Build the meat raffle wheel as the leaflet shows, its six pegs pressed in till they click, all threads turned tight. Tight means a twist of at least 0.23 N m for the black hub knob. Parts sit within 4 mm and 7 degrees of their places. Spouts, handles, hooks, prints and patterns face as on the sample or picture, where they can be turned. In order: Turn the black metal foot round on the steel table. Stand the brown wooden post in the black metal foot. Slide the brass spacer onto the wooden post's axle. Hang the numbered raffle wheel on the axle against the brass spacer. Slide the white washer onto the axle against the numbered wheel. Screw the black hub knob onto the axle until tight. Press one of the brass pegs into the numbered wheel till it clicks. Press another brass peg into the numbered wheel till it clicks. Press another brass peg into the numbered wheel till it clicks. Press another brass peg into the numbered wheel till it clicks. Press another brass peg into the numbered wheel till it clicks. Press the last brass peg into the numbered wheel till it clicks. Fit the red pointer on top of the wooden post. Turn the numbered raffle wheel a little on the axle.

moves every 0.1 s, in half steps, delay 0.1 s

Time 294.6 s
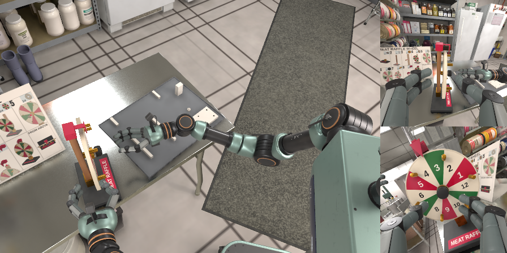C554 R460728392407501463467543584058t500462646i512537647m488537647e591732393 L451693336465525590593500536045t500532645i512469646m488470646e539717268

hold
hold
hold
hold
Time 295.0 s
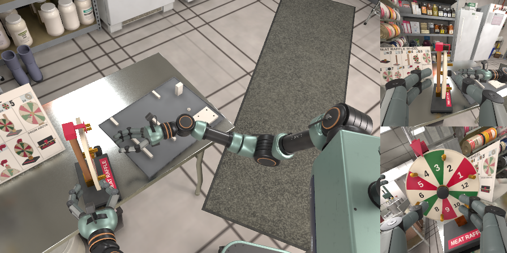C554 R460728392407501463467543584058t500462646i512537647m488537647e591732393 L451693336465525590593500536045t500532645i512469646m488470646e539717268

hold
hold
hold
hold
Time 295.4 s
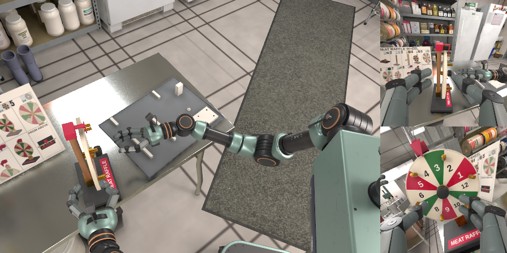C554 R460728392407501463467543584058t500462646i512537647m488537647e591732393 L451693336465525590593500536045t500532645i512469646m488470646e539717268

done
